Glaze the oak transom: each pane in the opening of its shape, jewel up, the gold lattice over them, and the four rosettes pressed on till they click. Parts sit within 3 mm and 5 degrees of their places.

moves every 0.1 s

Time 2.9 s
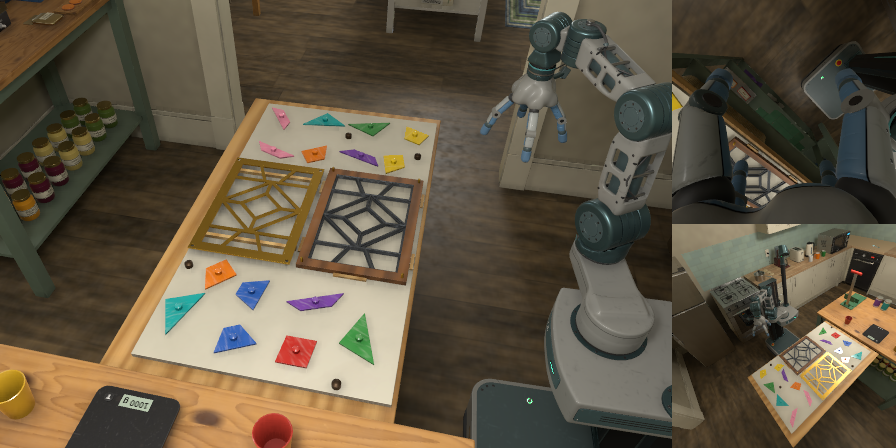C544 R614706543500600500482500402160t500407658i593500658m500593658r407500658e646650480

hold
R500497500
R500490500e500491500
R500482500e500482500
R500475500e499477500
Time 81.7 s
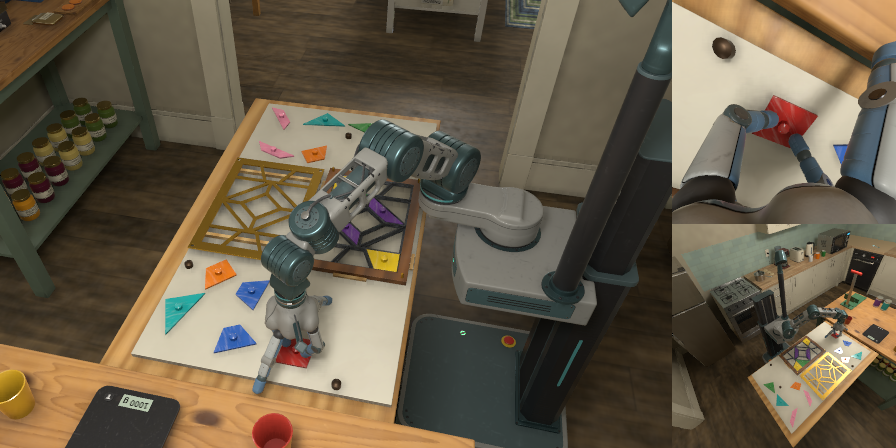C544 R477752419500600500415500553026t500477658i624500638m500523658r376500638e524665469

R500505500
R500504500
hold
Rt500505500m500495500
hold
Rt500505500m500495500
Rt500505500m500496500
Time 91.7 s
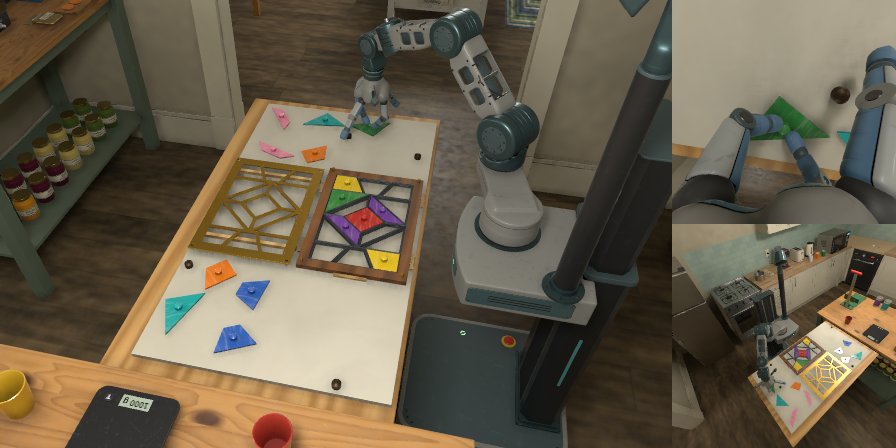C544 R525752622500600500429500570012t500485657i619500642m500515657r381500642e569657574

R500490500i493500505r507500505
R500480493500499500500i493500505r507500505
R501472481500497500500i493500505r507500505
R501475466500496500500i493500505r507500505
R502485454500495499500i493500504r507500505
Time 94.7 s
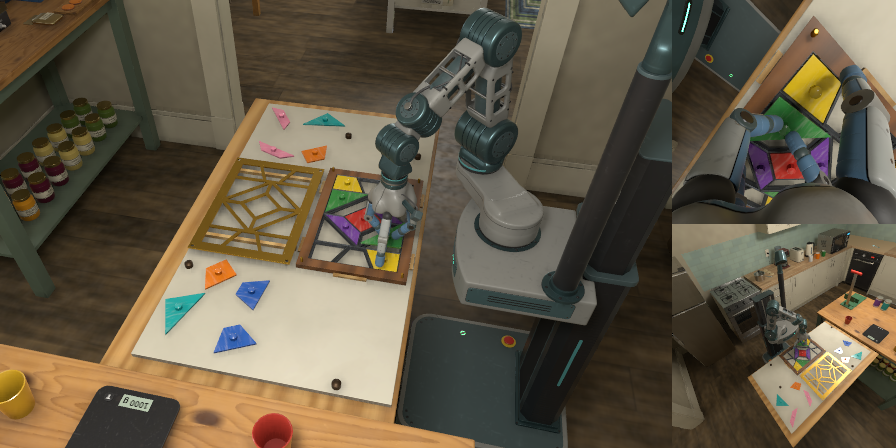C544 R530746496500600500404500529012t500485656i598500656m500516657r402500656e578637529

R500503500500501500500
R501505500
R500507500500501500500
R500507500
R500507500
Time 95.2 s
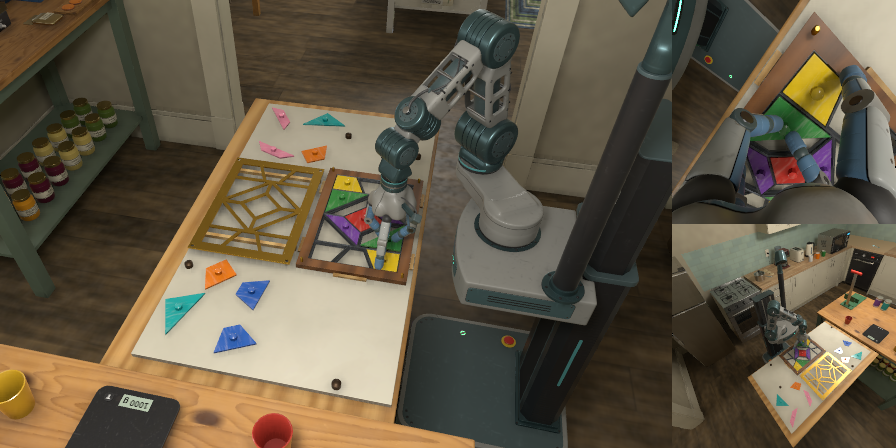C544 R530749496500600500405500531012t500485656i598500656m500516657r402500656e576638528

R500506500t500504498m500493496
Rt500501499m500498499
Rt500499500m500501500
Rt500497500m500503500
Rt500496500m500505500
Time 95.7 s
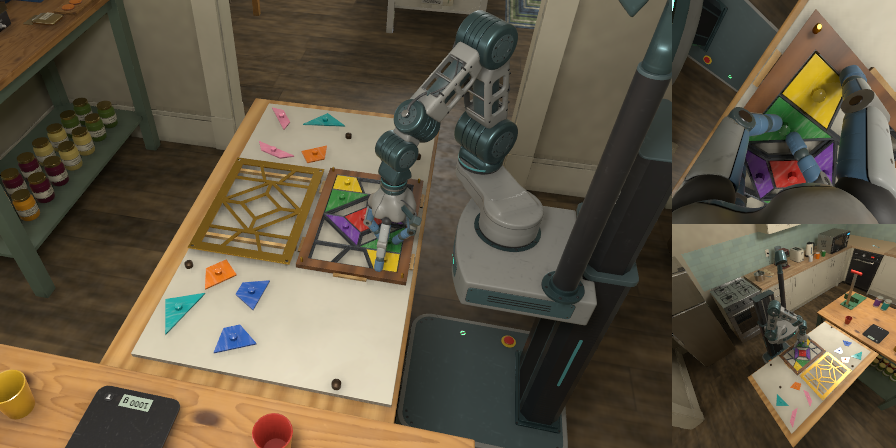C544 R530750496500600500405500531016t500483657i598500656m500518657r402500656e575638527

Rm500504500
hold
Rm500502500
R500499500
R500492500
R499484503500499500500t500499500i509500495r491500495
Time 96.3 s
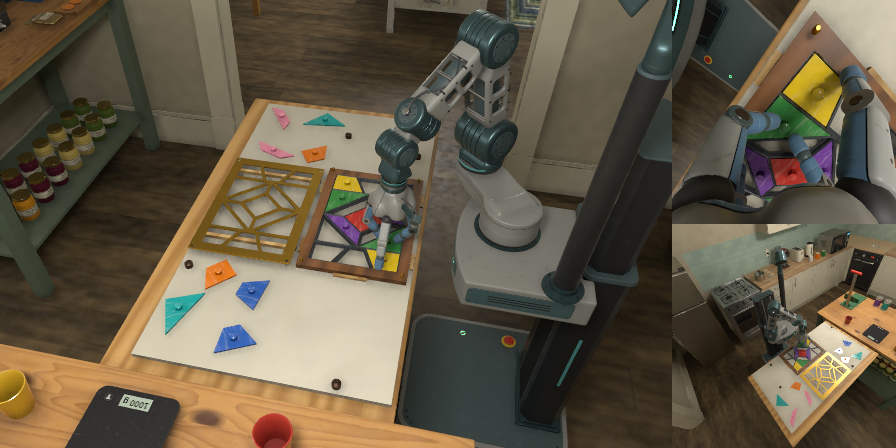C544 R530748496500600500405500531022t500480657i598500656m500521656r402500656e576638528

R493480514500494500500t500498501i515500491m500501501r485500491
R486480527500489500500i515500491r480500487
R479487539500484500500t500498501i514500490r484500489
R476495546500482500500i513500490r489500491
R474499549500481500500i510500492r493500494
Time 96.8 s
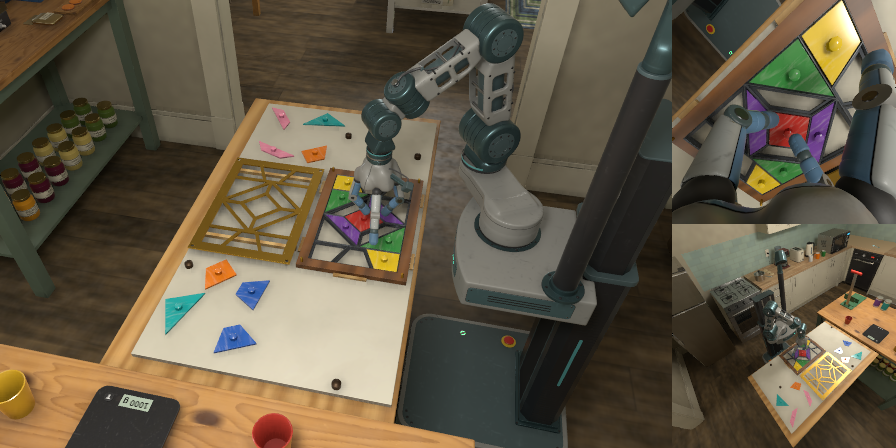C544 R521741514500600499400500506026t500478658i619500642m500522657r380500642e580637533

R474500549501481500500r495500496
R474500549501481500500i503500497
R474501549501481500500
R474501550501481501500
R473500550500481501500
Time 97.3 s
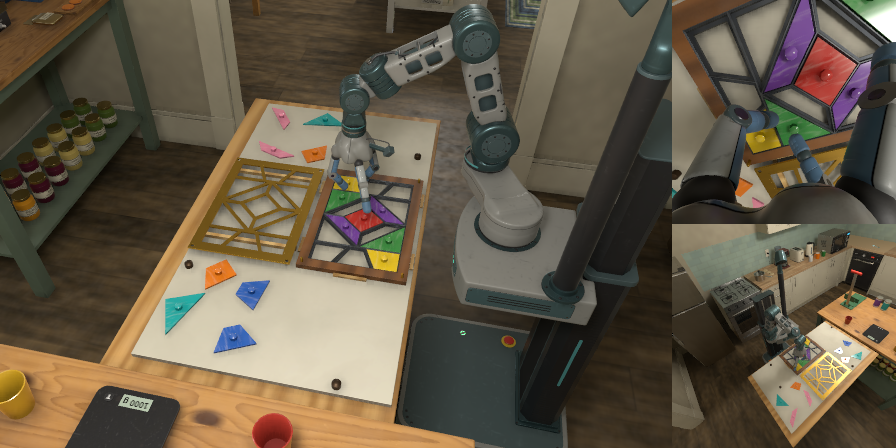C544 R508741540500600499404500471026t500478658i624500638m500522657r376500638e571640537

R473500549500481501500
R474501549501481501500
R474501549501481501500
R473500549501481501500
R473500549501481501500e476519521
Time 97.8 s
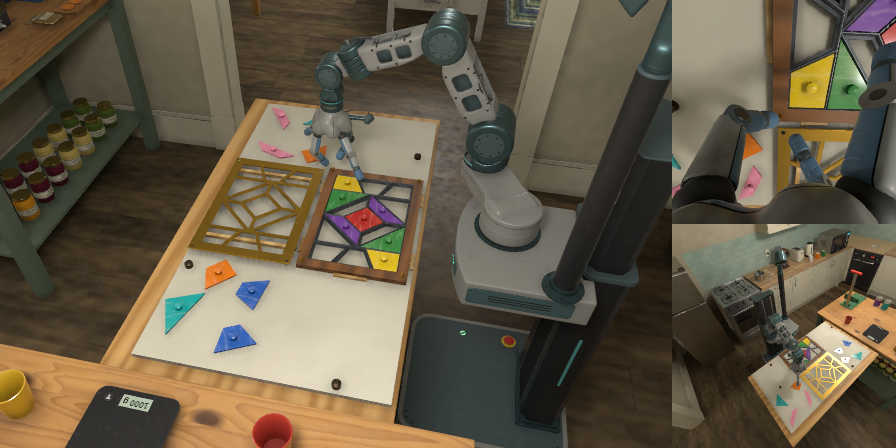C544 R496741564500600499418500443026t500478658i624500638m500522657r376500638e558646547

R473501548501482501500
R476502545501483501500
R477504540501484500500
R483506529501489500500
R489508518501494501500
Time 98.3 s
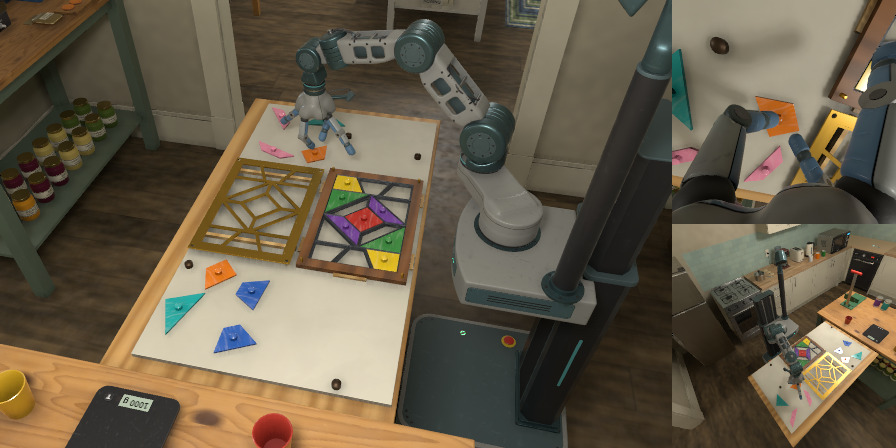C544 R484743587501600499438500421026t500478658i624500638m500522657r376500638e546656557

R494506507
hold
hold
hold
hold
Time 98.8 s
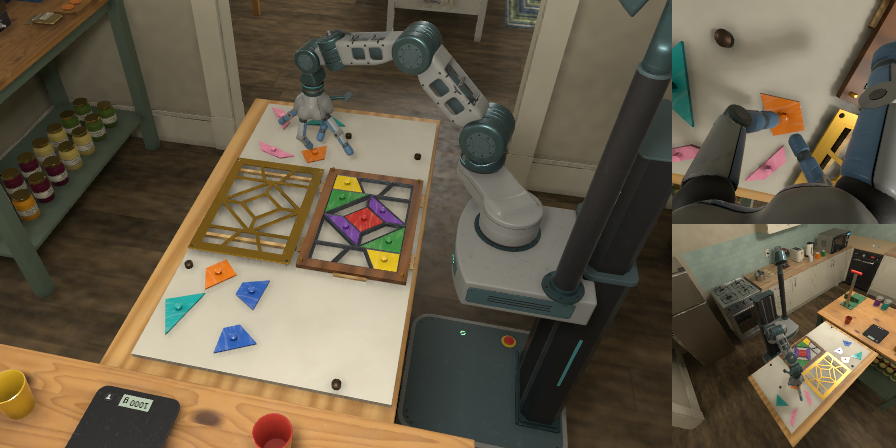C544 R483744588500600500439500421026t500478658i624500638m500522657r376500638e545658558

R499507500
R499514500
R499517500
R500515499
R500513499
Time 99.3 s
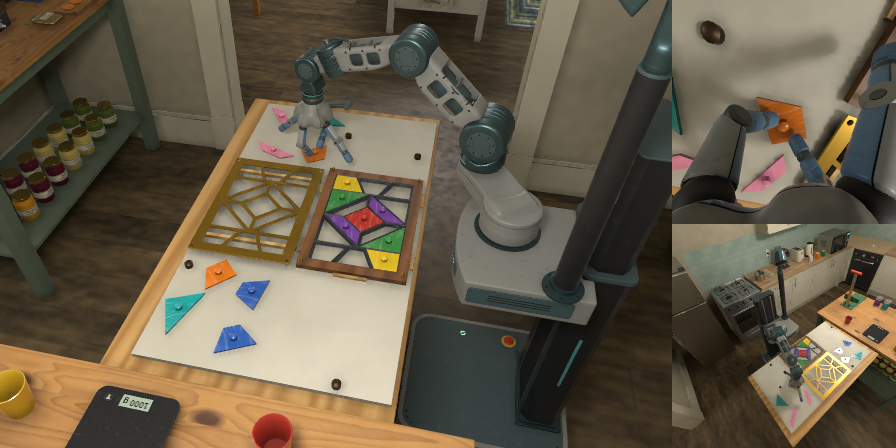C544 R483751588500600500439500421026t500478658i624500638m500522657r376500638e543660559

R500510500
R500505501
hold
Rt500505500m500496500
hold
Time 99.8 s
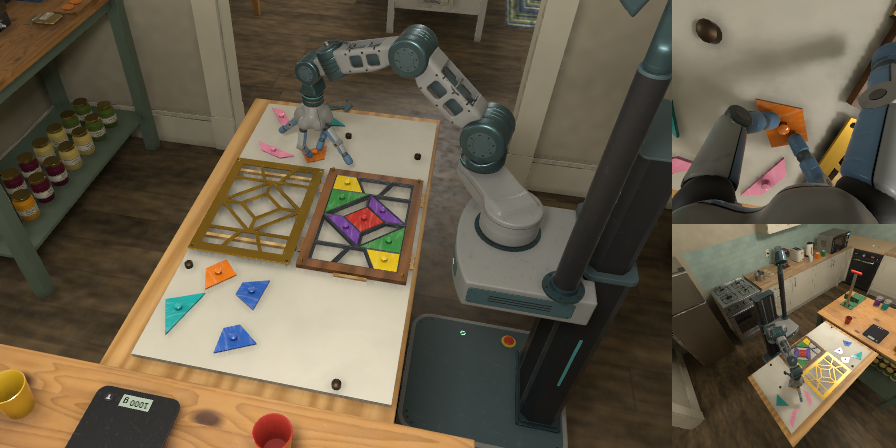C544 R483752588500600500439500421021t500480657i624500638m500521657r376500638e543660559

Rm500496500
Rt500504500m500496500
Rt500499500m500496500
Rm500496501
Rt500501499m500499499
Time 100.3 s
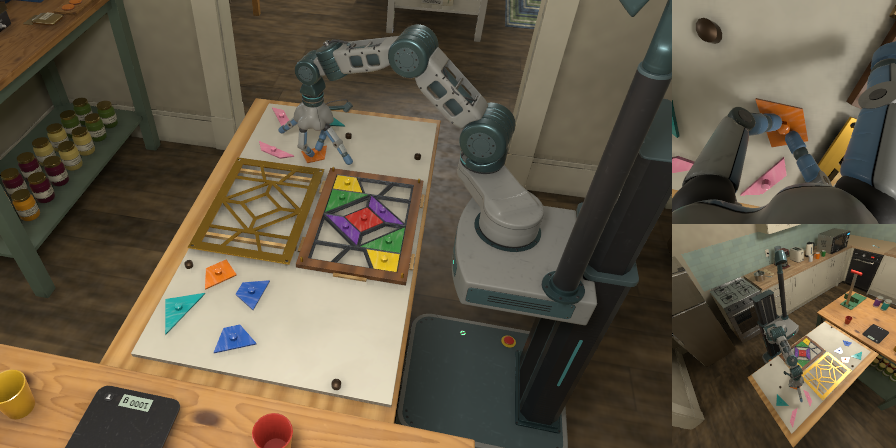C544 R482752588500600500439500421014t500482657i624500638m500515657r376500638e543660559

Rt500506498i497500503m500496498r502500502
Rt500509497i494500505m500493496r506500505
Ri493500506m500492496r507500506
R500499499i493500505r507500506
R500491499i493500505r507500505
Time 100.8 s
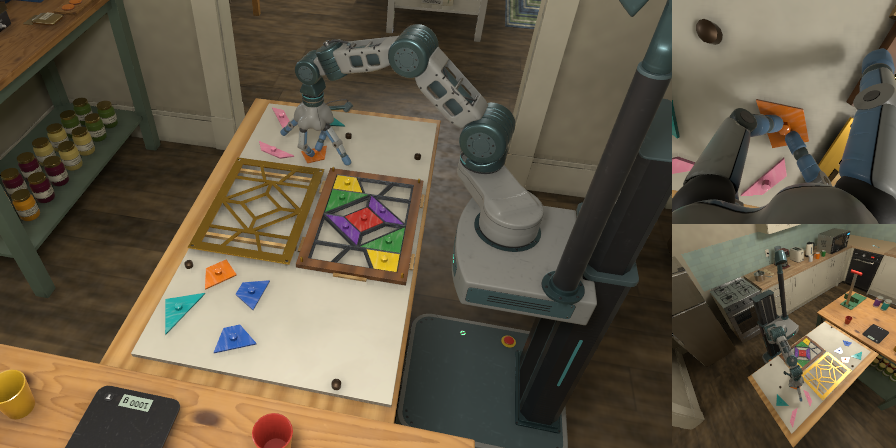C544 R483752588500600500439500421012t500485657i616500644m500516657r383500645e543660559

R500481493500501500500i493500505r507500505
R502472483500504500500t500505497i493500505r507500505
R503474468500507500500i493500505r507500505
R504484455500508500500i493500504r507500505
R505494447500508499500i493500504m500491496r505500503e511487477
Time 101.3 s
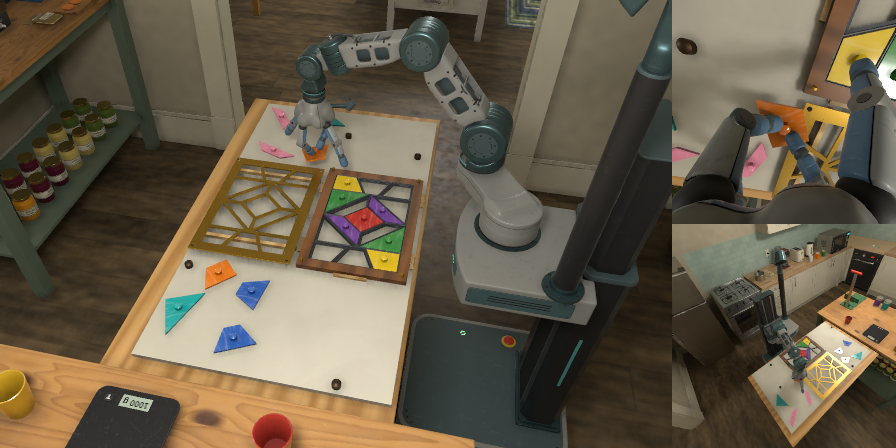C544 R484741573500600500431500427012t500485656i606500651m500516657r393500652e548653552

R505498445500509499500i492500504r501500501
R506499445499509500500
R505500444499508500500i494500503
R505500444499508499500r498500499
R505500445500509499500m500491495r497500498
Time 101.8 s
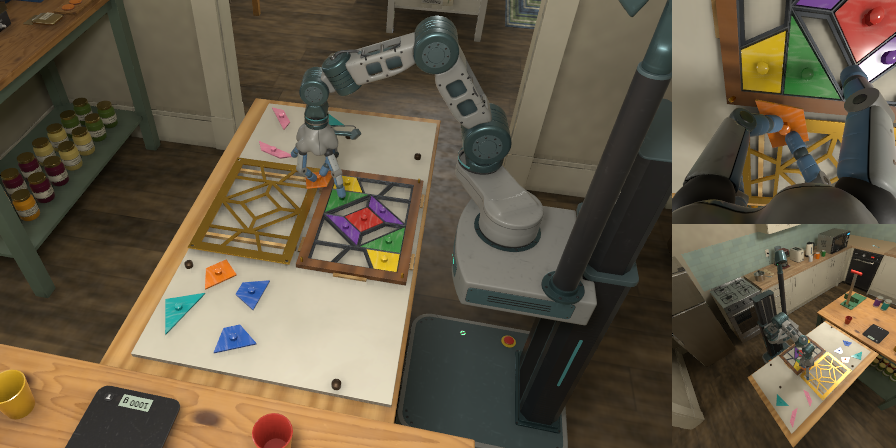C544 R486741543500600500421500439012t500485656i598500655m500516657r393500652e552647540

R506500445500509500500
R506500445499508500500
R505500445499508500500
R505500445499508499500
R505500444499509500500e497501481
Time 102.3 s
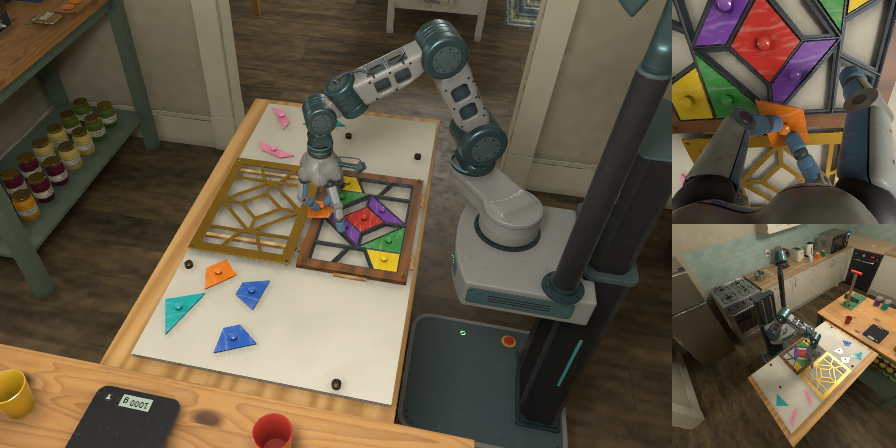C544 R489741514500600500412500453012t500485656i598500656m500515656r391500650e553644528

R505500445500509500500
R505501448500508500500
R504504451499507500500
R504509462499506500500
R503512477
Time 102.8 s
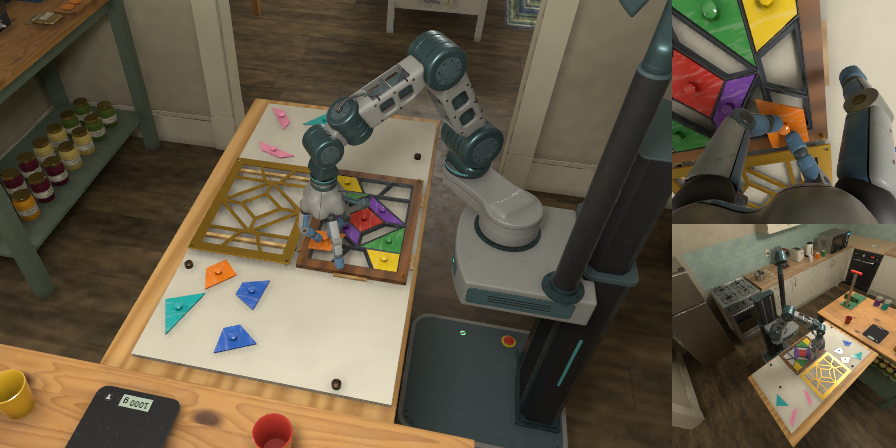C544 R492744490500600500406500465012t500485656i598500656m500515656r391500650e550644518

R502511489500501500500
hold
hold
R500499500499500500500
R499500500
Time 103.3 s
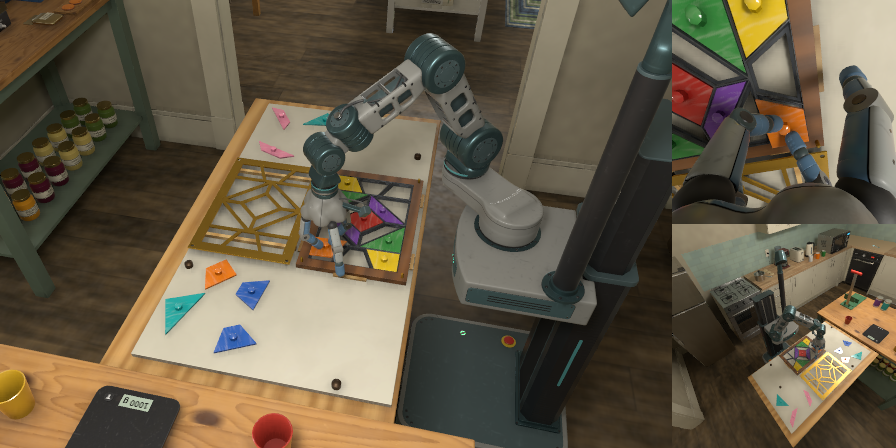C544 R492746488500600500406500465012t500485656i598500656m500515656r391500650e548645516

hold
hold
hold
R500502500500501500500
R500505501500502500500
R500507501
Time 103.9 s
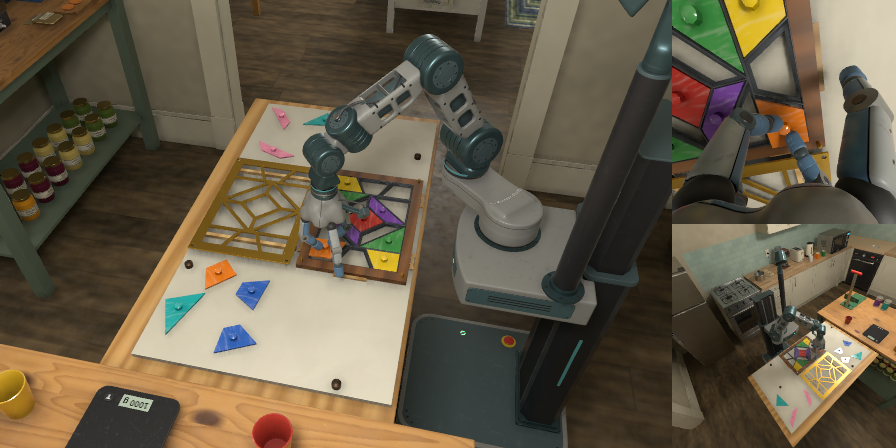C544 R492747489500600500406500467012t500485656i598500656m500515656r391500650e548646516

R500507500
R501506500
R501506500t500504499m500493497
Rt500501500m500498499
Rt500499500m500501500
Rt500497500m500503500
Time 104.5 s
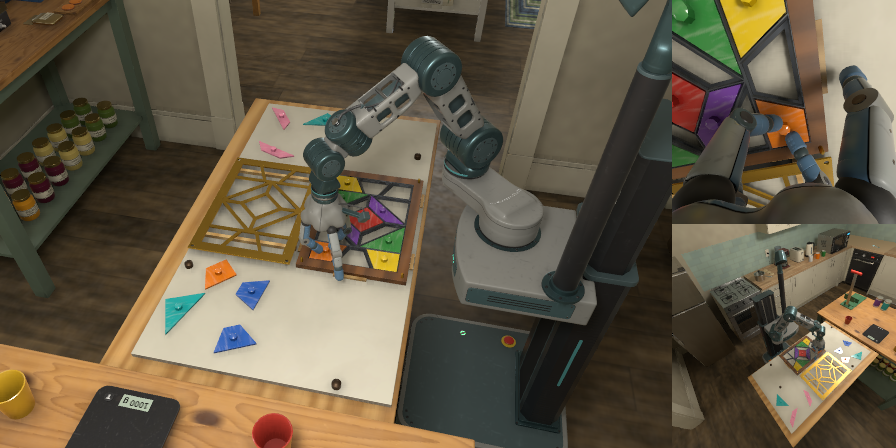C544 R492750489500600500406500467014t500484657i598500656m500517657r391500650e547646516

Rt500496500m500504500
hold
hold
Rt500498500
R500499500
R499492500m500501500
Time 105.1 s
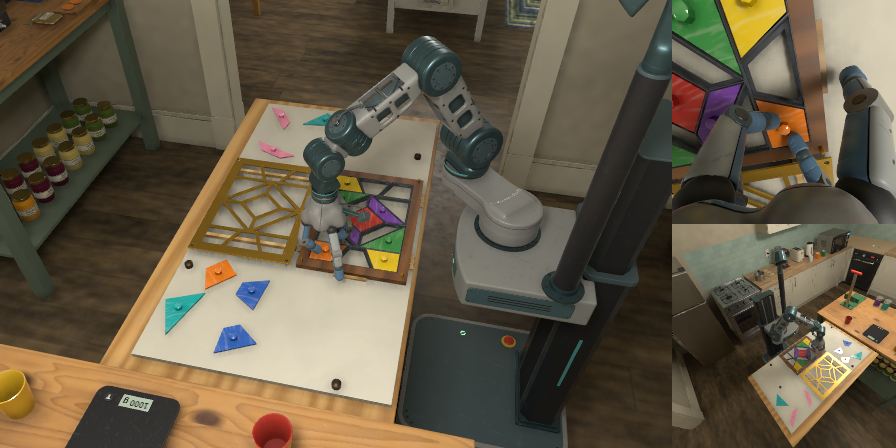C544 R492750489500600500406500467021t500480657i598500656m500520657r391500650e547646516

R497484498500502500500i508500496m500501500r496500497
R488480491500512500500t500499500i517500490m500502500r493500495
R477481483500524500500t500499501i518500489m500502501r490500492
R467488476501532499500t500499501i517500488r491500492
R462495473501535500500i512500491r492500493
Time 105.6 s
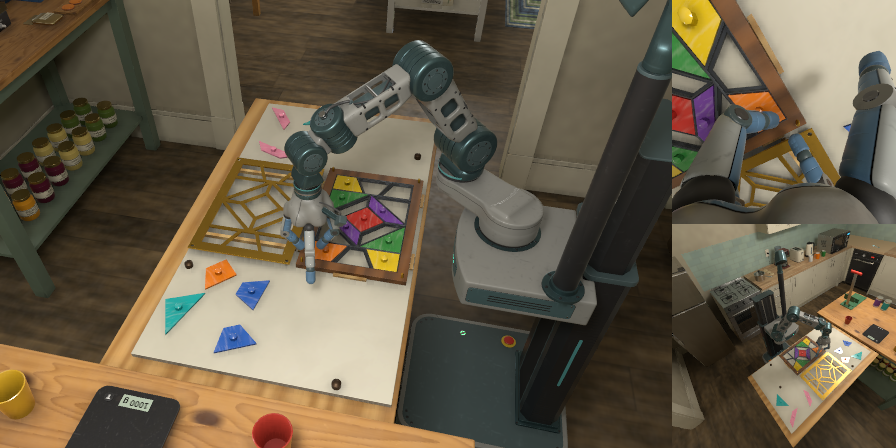C544 R481741481501600500400501503025t500478657i617500644m500522657r381500643e542647512

R460499471500536500500t500499500r494500495e467518477
R460500471500536501500i505500496e467521476
R460500471500536501500r498500498
R460501471500536501500
R461502472500534501500
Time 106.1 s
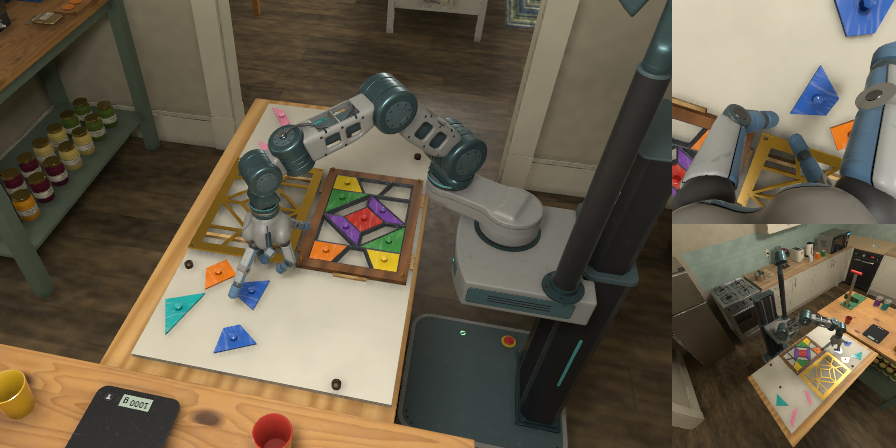C544 R460741466501600501423500564026t500477657i624500638m500522658r376500638e524657498

R465503475500531501500
R474506481500522501500
R484508488500512501500
R492506495499505501500
hold
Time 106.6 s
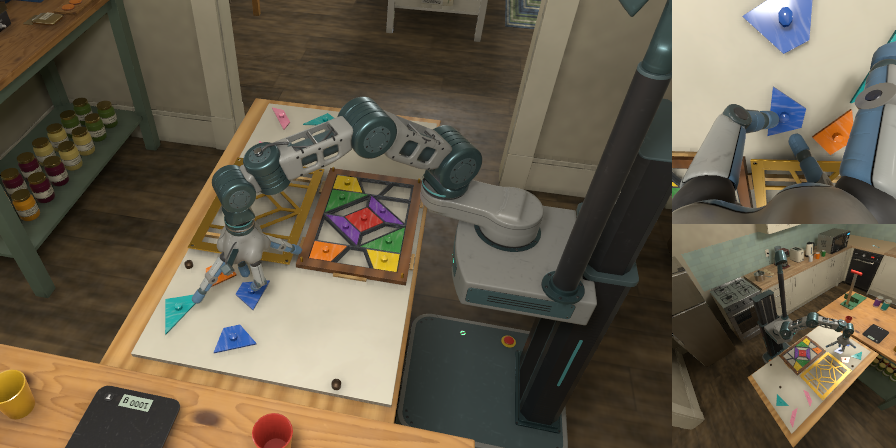C544 R450744459501600500444500583026t500477657i624500638m500522658r376500638e513665489

R500500500500500501500
hold
hold
hold
R500507500
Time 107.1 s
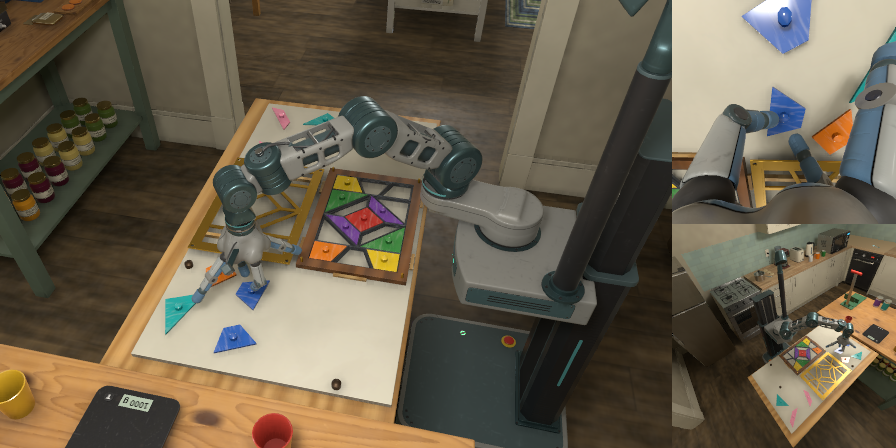C544 R450744459500600500444500583026t500477657i624500638m500522658r376500638e514665489

R500514499
R500517499
R500515500
R500512501
R500510501t500505500m500495500
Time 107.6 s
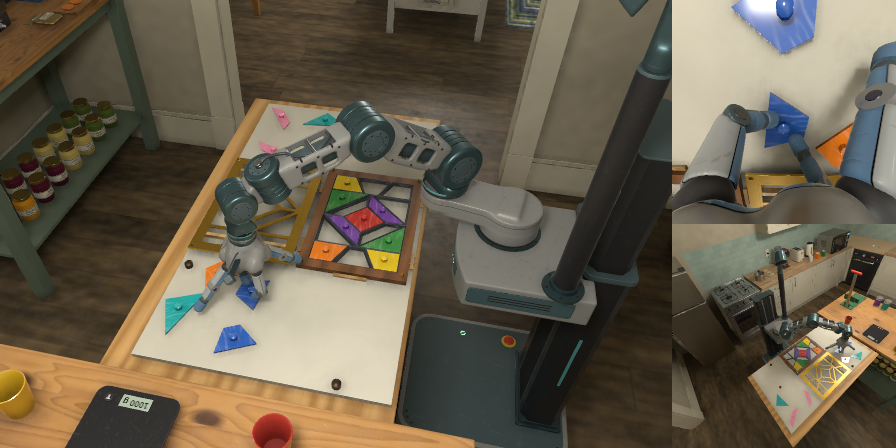C544 R450752458500600500444500583026t500477657i624500638m500522658r376500638e513667489

R500506500
Rm500495500
Rt500504500m500495500
Rt500504500m500496500
Rt500502500m500501500
Rt500502499i499500501m500496498
Rt500504497i495500504m500491495r503500503
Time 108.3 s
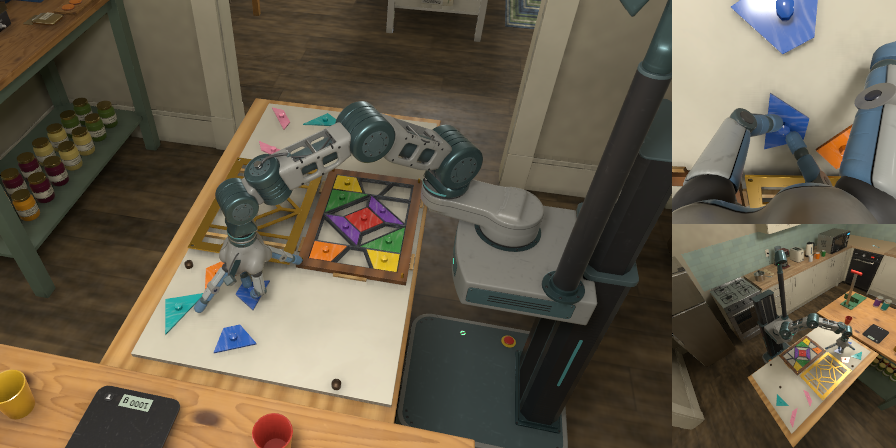C544 R450752458500600500444500583013t500484657i623500639m500517657r376500638e512668489

R500502501t500505497i493500506m500489495r507500506
R500495501r507500506
R502485502500499500500i493500505r507500506
R509474510500492500500i493500505r507500505
R517471521500485500500i493500505r507500505
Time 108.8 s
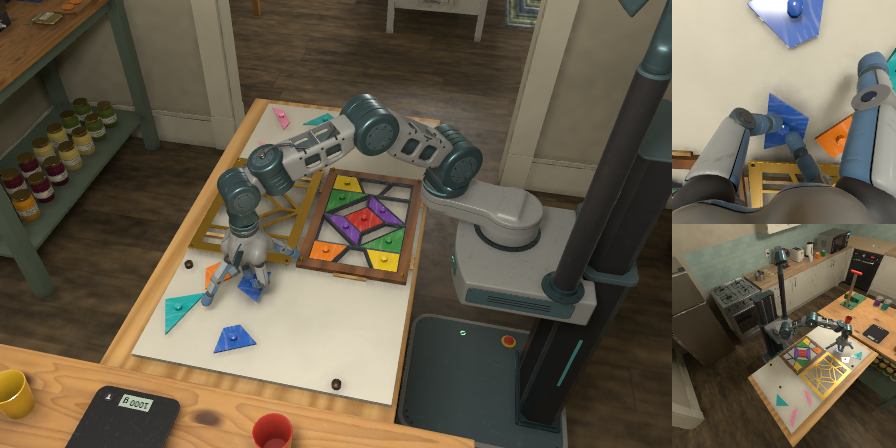C544 R452745461500600500438500578012t500484656i613500647m500515657r386500647e515664490

R526479533500480500500i493500505r507500505e527479531
R533491541500477499500i493500505r507500505
R536497545500476499500i493500504r507500504
R537499545500477499500i493500504r503500502
R537499545500477499500
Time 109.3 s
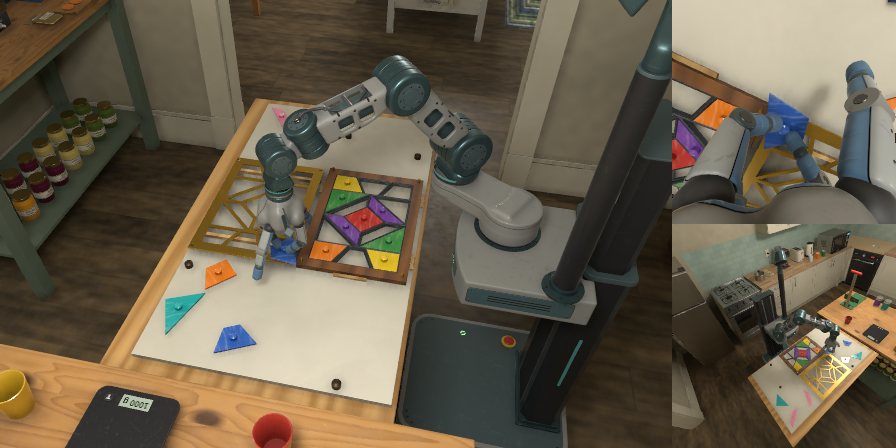C544 R470741483499600500412499547012t500484656i603500653m500515657r394500652e531653508

R536499546500477499500i495500503r502500501
R536500545500477499500i496500502r501500501
R536500545500477499500
R536499545500476499500
R536499545500476499500i499500500r497500498
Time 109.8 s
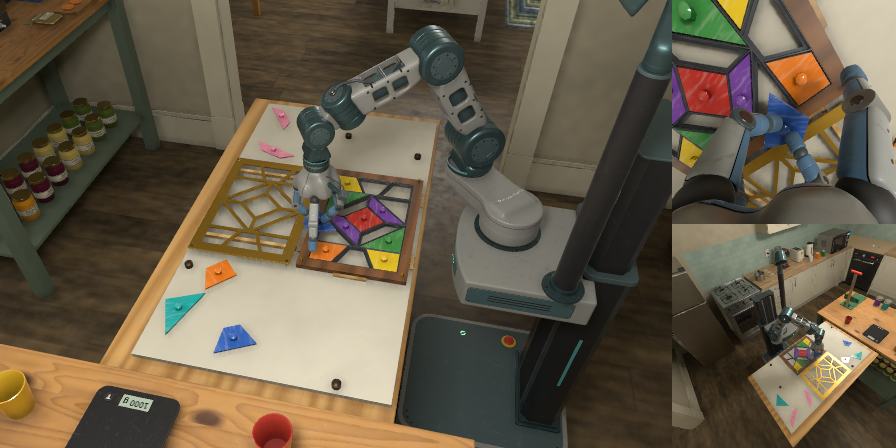C544 R489741507499600500400499505012t500484656i599500655m500515657r395500653e550644523

R536500545500477499500i498500500r496500497
R536500545501477499500
R536500545501477499500
R536499544500477499500
R536499544500477500500
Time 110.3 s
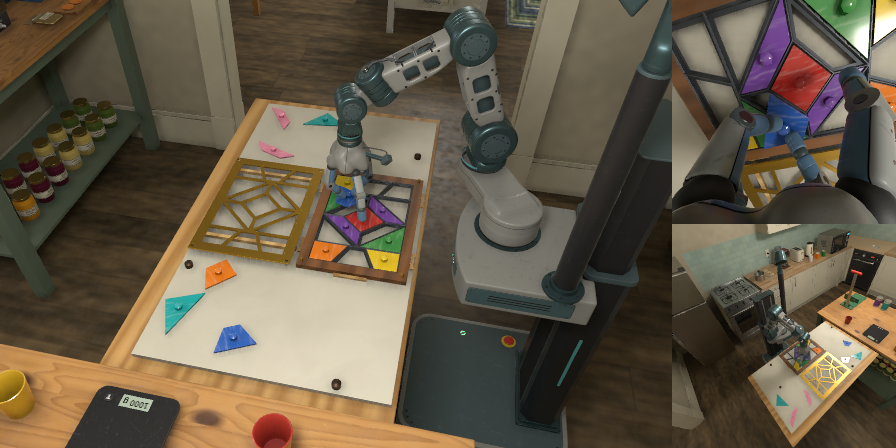C544 R508741530500600500407500463012t500484656i597500656m500515657r391500650e568640535

R536500544500477500500
R534503542501478499500
R529506537501480499500
R520510526500486499500
R512512515500493500500
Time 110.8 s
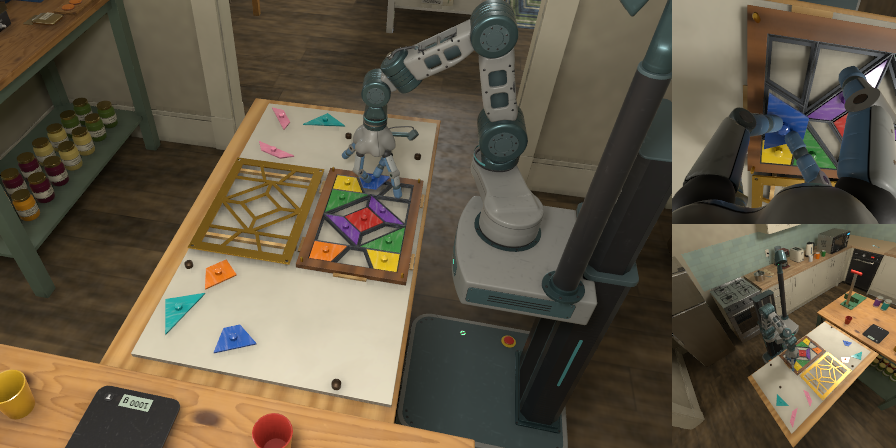C544 R523744548500600499424500435012t500484656i597500656m500515657r391500650e581638540

R505509506501497500500
hold
hold
hold
R499503499
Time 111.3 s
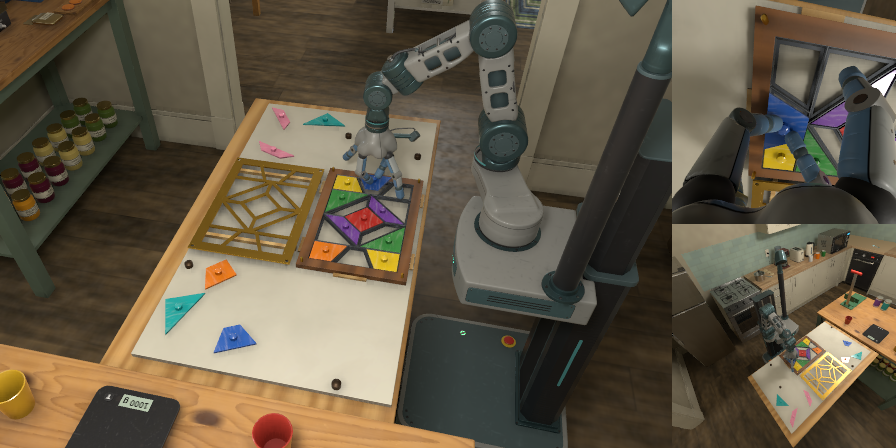C544 R524746549500600500425500434012t500484656i597500656m500515657r391500650e581638541

R499505499
R500507499
R500507500
R500507500
R500506500t500504498m500493496
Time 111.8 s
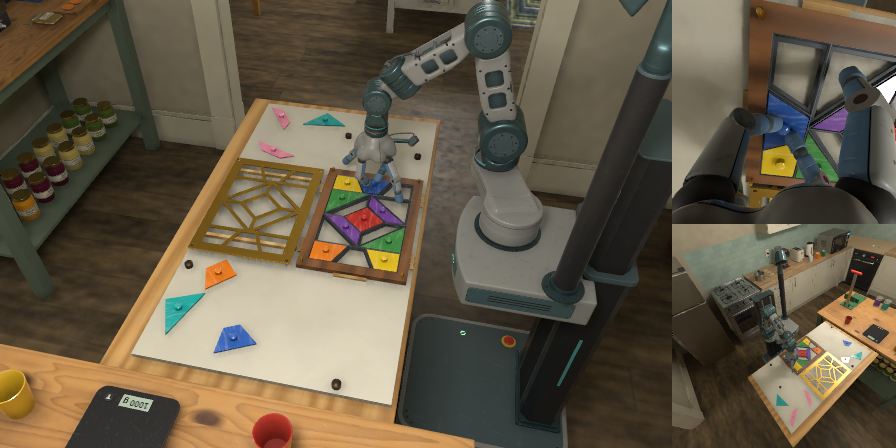C544 R523749549500600500425500434012t500484656i597500656m500515657r391500650e579639541

Rt500501499m500498499
Rt500499500m500501500
R500500500t500497500m500503500
Rt500496500m500504500
Rm500504500
Ri505500498r497500498
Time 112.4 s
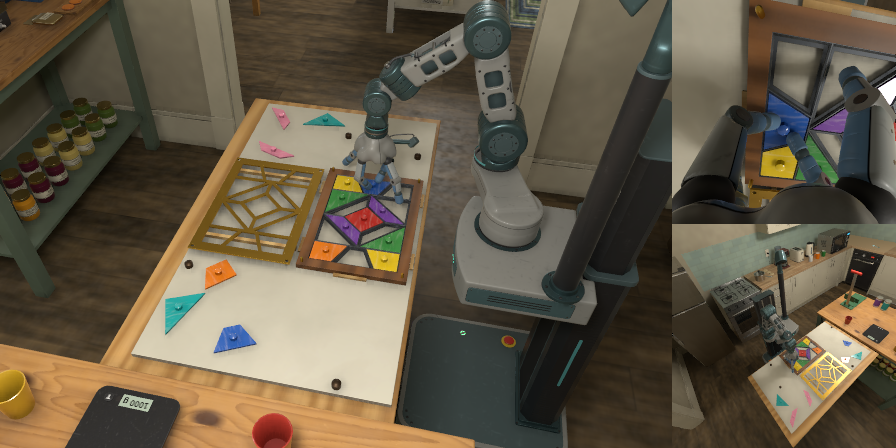C544 R523750549500600500425500434020t500480657i597500656m500519657r391500650e578639541

Rm500503500
R500499500
R500491500
R498483497t500499500i509500495r495500496
R490479485t500499501i516500490m500501501r493500495
